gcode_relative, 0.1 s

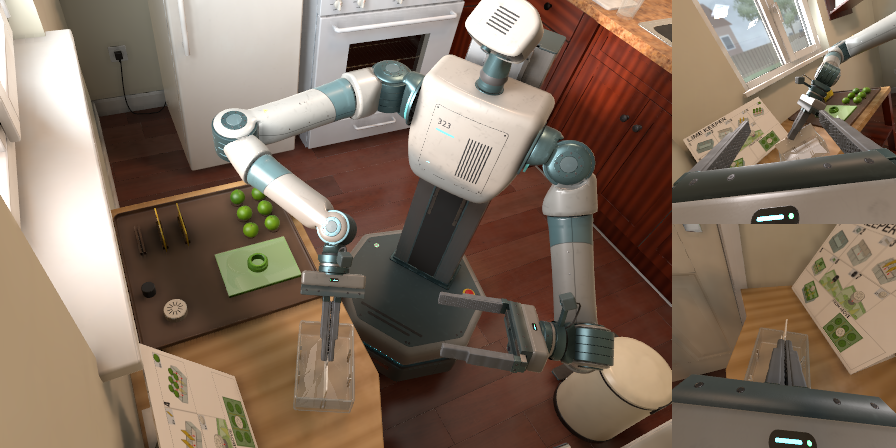R 712 -14 109, 70 41 -59, 51 -86 1, 2. L 608 162 262, 36 -93 -7, -90 -33 -29, 128. Base. Camera 1144 147 1041, -60 -26 -75, -51 85 11

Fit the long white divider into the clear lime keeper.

T1 G91 G1 X-0.5 Y-0.4 Z-1.9 A0.3 B-0.4 C0.0 S0.0
